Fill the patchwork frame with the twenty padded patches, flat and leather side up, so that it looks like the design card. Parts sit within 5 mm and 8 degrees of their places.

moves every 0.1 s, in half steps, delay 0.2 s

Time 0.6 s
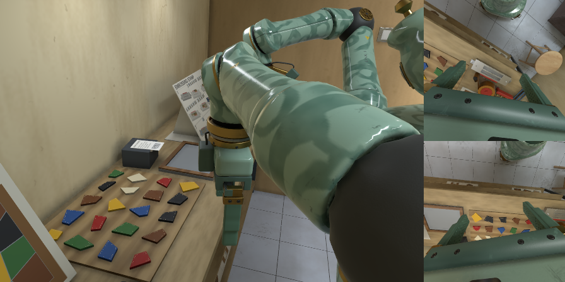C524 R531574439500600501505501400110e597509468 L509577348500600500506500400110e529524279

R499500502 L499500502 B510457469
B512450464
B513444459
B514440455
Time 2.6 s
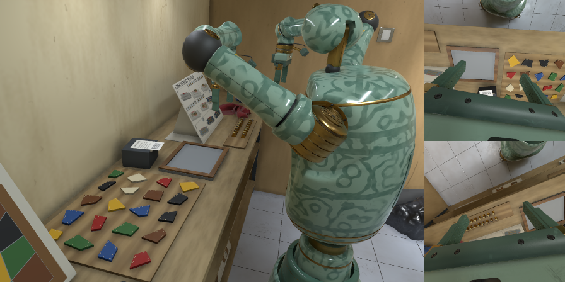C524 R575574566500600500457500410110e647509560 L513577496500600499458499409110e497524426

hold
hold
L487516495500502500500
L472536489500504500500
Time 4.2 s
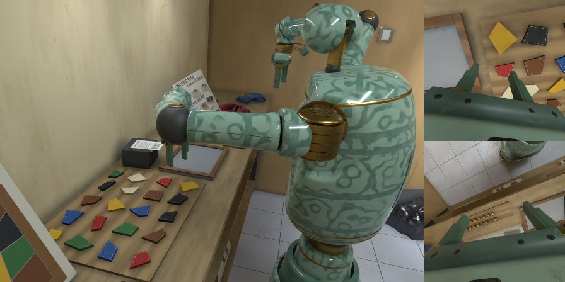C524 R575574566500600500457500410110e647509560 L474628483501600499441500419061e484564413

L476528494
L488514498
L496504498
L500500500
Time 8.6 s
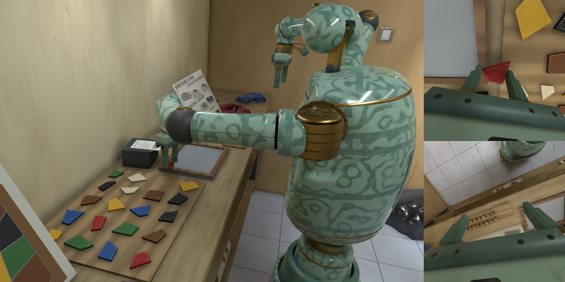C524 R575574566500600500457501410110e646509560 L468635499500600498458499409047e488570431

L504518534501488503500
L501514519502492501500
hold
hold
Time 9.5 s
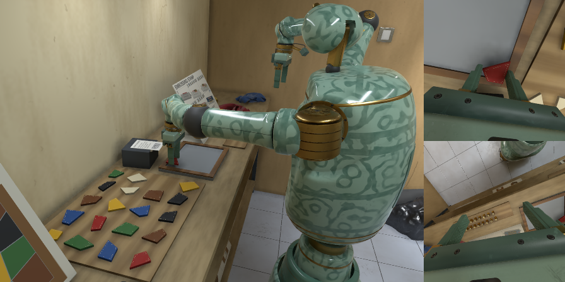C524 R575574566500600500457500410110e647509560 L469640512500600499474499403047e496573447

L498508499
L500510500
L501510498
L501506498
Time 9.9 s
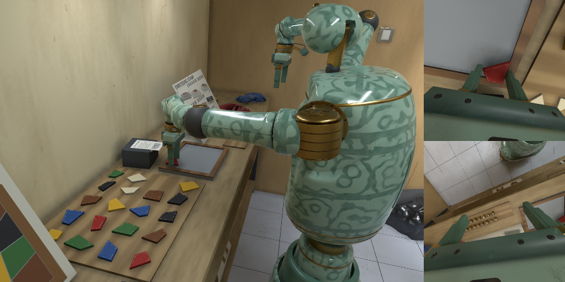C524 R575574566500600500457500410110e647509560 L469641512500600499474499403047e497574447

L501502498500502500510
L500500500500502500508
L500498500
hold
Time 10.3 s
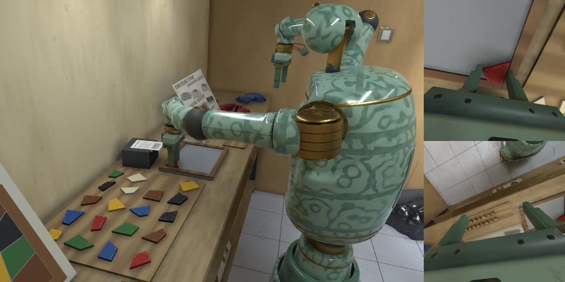C524 R575574566500600500457500410110e647509560 L469642512500600499474499404056e497575447

hold
hold
L501488498
L500476496
L493468480500494500500
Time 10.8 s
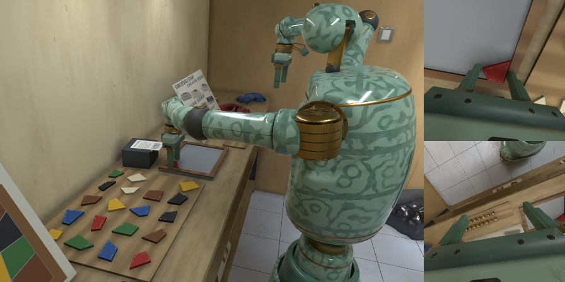C524 R575574566500600500457500410110e647509560 L469642512500600499473499404055e497575448

L483470459500490500500
L468472428500484500500
L460478406500480500500
L451486388500476500500e460478392
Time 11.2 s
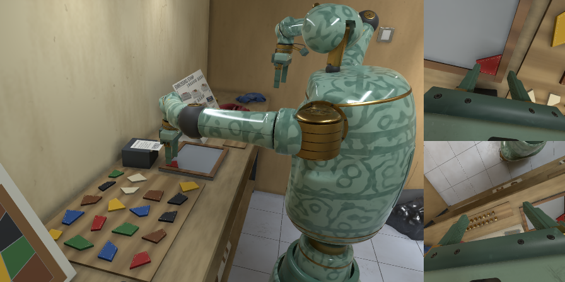C524 R575574566500600500457500410110e647509560 L467636507499600499478499403055e493572442

L449494379500474500514
L448498377500474500500
L447498374498474499500
L449498375499474497500
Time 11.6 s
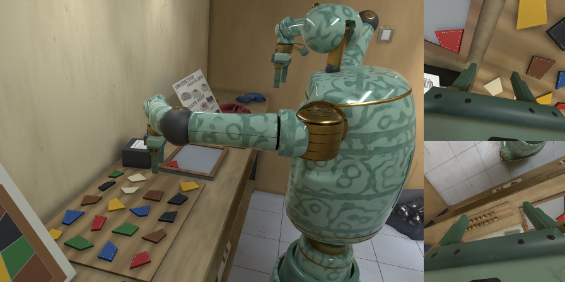C524 R575574566500600500457500410110e647509560 L457634483498600500495500400069e485568421

L448500377499474497500
L448500377500472500500
L448500377500474500500
L449498375500474500500
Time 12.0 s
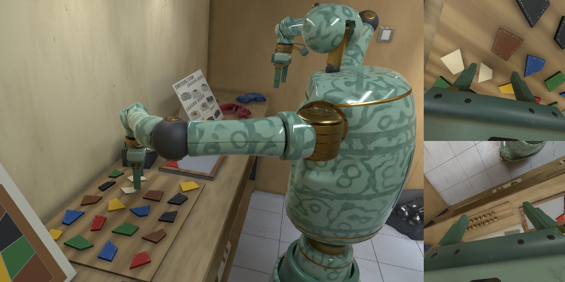C524 R575574566500600500457500410110e647509560 L446634458500600500514500401069e483567400

L448500377498474499500
L447500379497472501500
L449500379499474502500
L452504386500476500500
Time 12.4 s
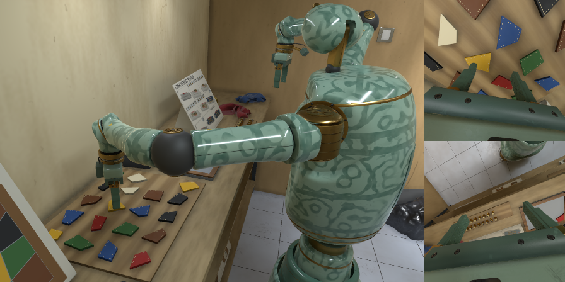C524 R575574566500600500457500410110e647509560 L436634432500600500533500405069e486567384

L459510399500478500500
L467514421497482501500
L475514441499488502500e500502496
L485512465499494502500
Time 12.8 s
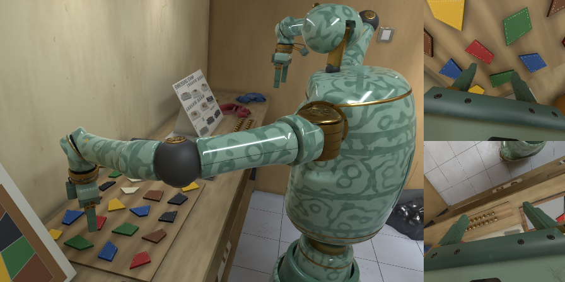C524 R575574566500600500457500410110e647509560 L426635409500600500548500413069e489568376

L493508480500496500500
hold
L498500499
L500498500499500502500
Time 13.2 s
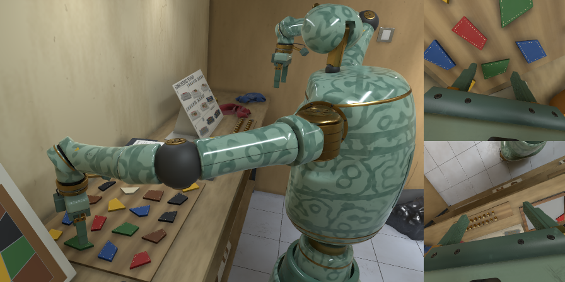C524 R575574566500600500457500410110e647509560 L423637402500600500553500415069e489569376

hold
hold
L499512502500498500500
L499526502
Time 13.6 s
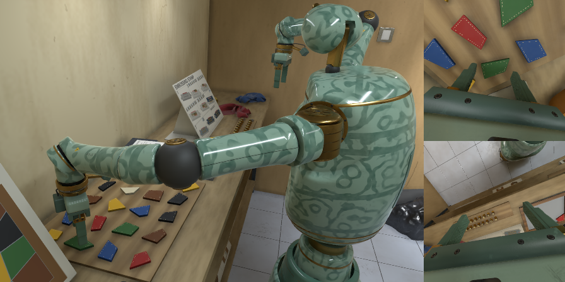C524 R575574566500600500457500410110e647509560 L423637402499600499553500415069e489569376

L501530503500498500500
L500524500500498500500
L500514500
L500506500500500500495
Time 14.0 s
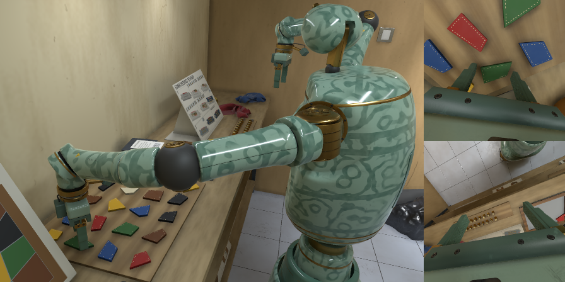C524 R575574566500600500457500410110e647509560 L423642403500600499554500416069e489571377

hold
L500500500500500500495
hold
L503498499500500500495
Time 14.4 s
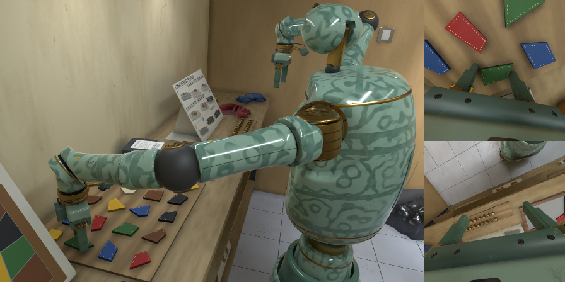C524 R575574566500600500457500410110e647509560 L423644403500600499554500416059e489572378

hold
L501496498
L500488500500500500495
L501478503
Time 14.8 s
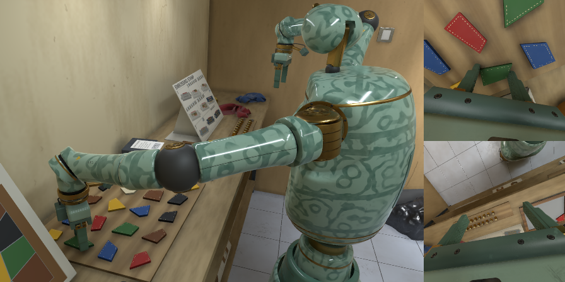C524 R575574566500600500457500410110e647509560 L423644403500600499554499416057e489572378

L510470519502498501500
L521468541500496500500
L534470568500494500500
L545476594500494500500
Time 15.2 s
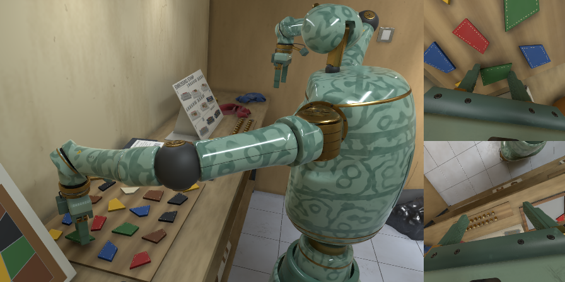C524 R575574566500600500457501410110e647509560 L424639405499600500555500416056e489570377

L554484611500492500500
L559492618501492498500e486484538
L560496621501490498500
L560498621501490498500
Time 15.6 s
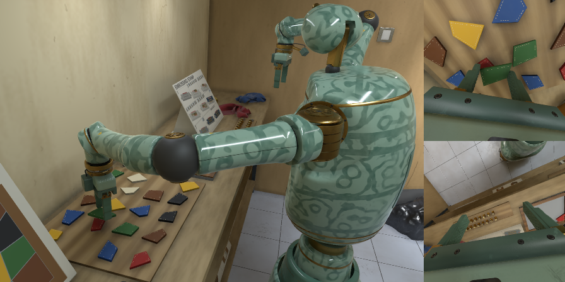C524 R575574566500600500457501410110e647509560 L434635425499600499559500419056e488567378

L560498621503492499500
L559498623503492499500
L558500620500492500500
L560500621500490500500
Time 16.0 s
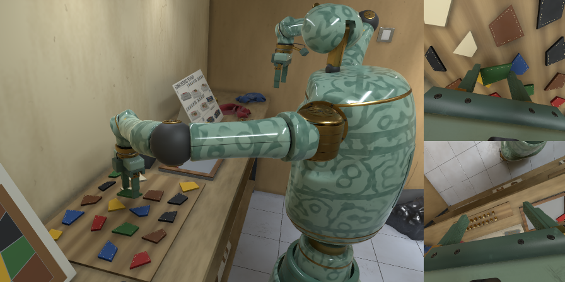C524 R575574566500600500457501410110e646509560 L446635450499600499564500424056e485565390

L560498621502490501500
L560498621502492501500
L560498621500492500500
L561500624501492498500
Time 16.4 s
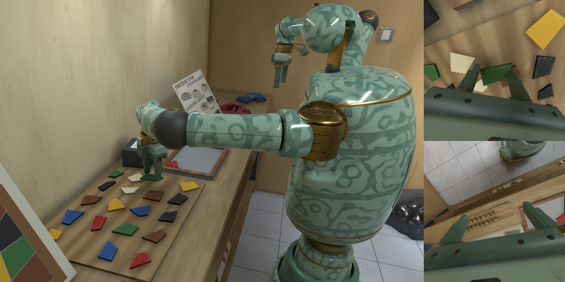C524 R575574566500600500457501410110e646509560 L458635476499600499570500428056e483564408

L560500621502490501500
L559500618502490501500
L555506609502492501500
L549512599502494501500
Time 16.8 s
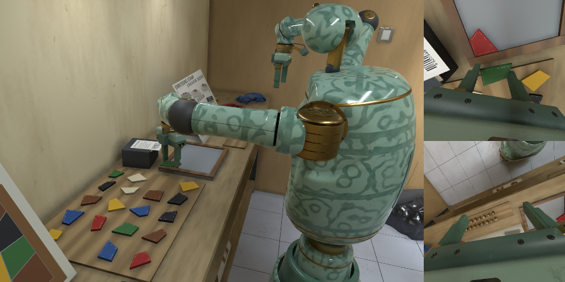C524 R575574566500600500457501410110e646509560 L470635501499600499574499433056e488565431

L538516577502494501500
L528518558502496501500
L516516534
L508512518
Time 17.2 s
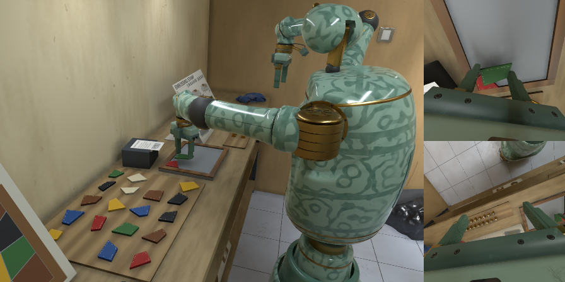C524 R575574566500600500457501410110e646509560 L479638520500600499578499437056e499569452

hold
hold
L498500499
hold
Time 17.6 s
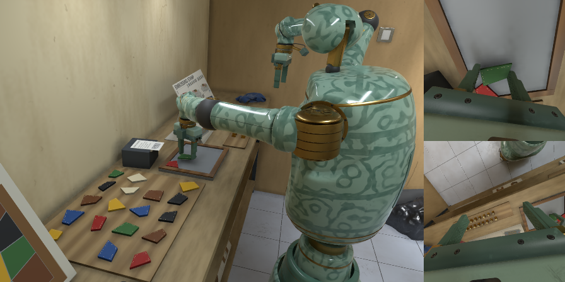C524 R575574566500600500457500410110e646509560 L481640524499600499578500437056e504571458

hold
L501502498
L499506497
L499512497500502500500
L501514498
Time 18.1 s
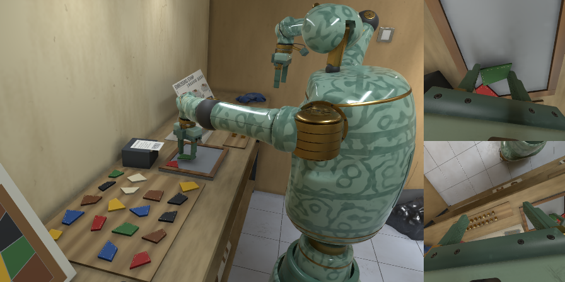C524 R575574566500600500457500410110e647509560 L480640524499600499578500437056e504572458

L502510501
L500504500500500500510
L500500500500500500508
hold
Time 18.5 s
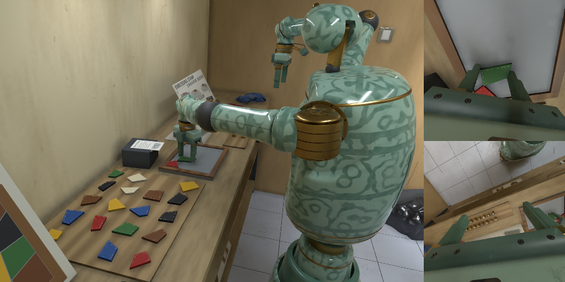C524 R575574566500600500457500410110e647509560 L480643524499600499577500436056e505573458

hold
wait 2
L501486498
L502472496500502500500
L500464487500514500500
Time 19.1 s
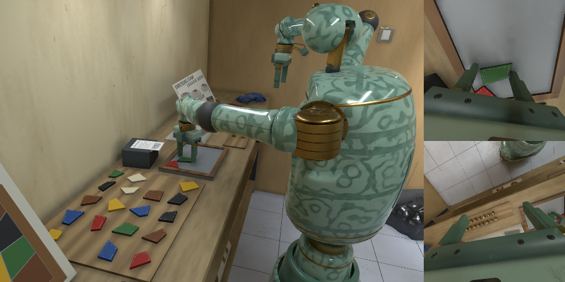C524 R575574566500600500457500410110e647509560 L480643524499600499577500436064e505573458

L499468472500532500500e465470463
L500474454500554500500
L500480441500572500500
L499486429498586499500
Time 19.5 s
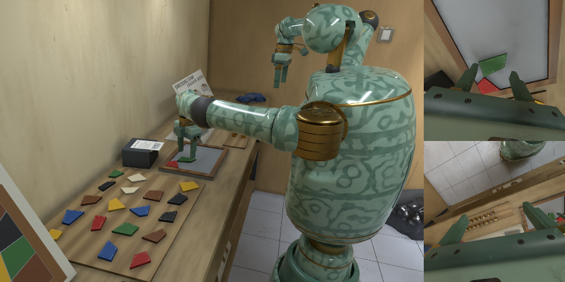C524 R575574566500600500457500410110e647509560 L480636520499600499566500425064e500569453

L499490422498594499495
L500496420498596499500
L500500420498596499500
L500502420498596499500
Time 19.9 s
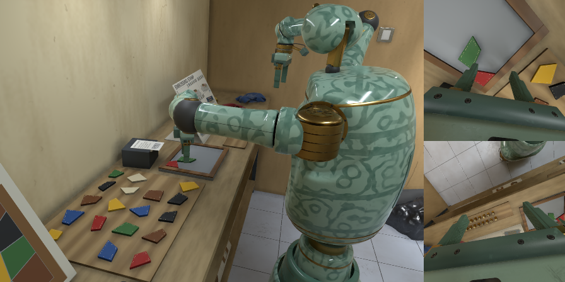C524 R575574566500600500457500410110e647509560 L480633506498600500511500401064e490567438

L500500420498598499500
L500500420498596499495
L498502419496596498500
L500500420496596498500
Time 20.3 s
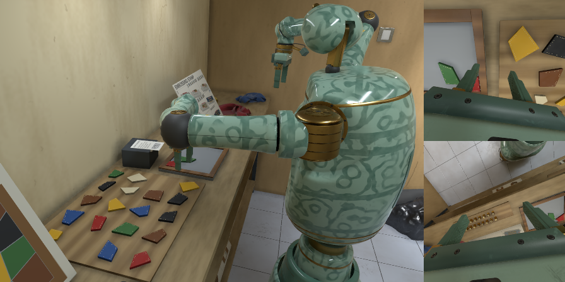C524 R575574566500600500457500410110e647509560 L480633489499600500444500417054e485570420

L500500420498598499500
L500502420498596499500
L500504420497594501500
L500506428497588501497
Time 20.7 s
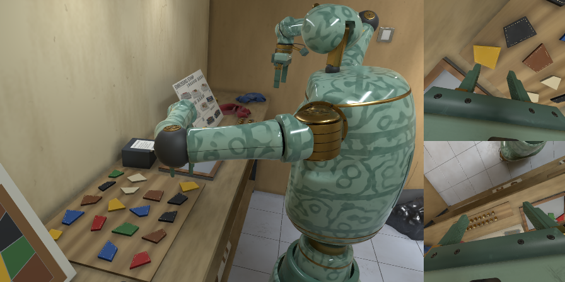C524 R575574566500600500457500410110e647509560 L480634473500600500404500472054e484574404

L500510436498578499500
L499516447498562499500
L500518462500546500500
L501514478500530500500
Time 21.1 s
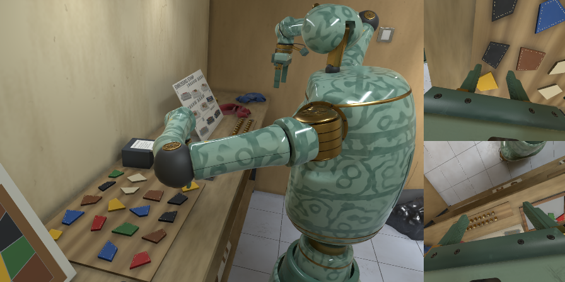C524 R575574566500600500457500410110e647509560 L480635459500600499405500531051e486577389

L500510487500516500500
hold
hold
hold
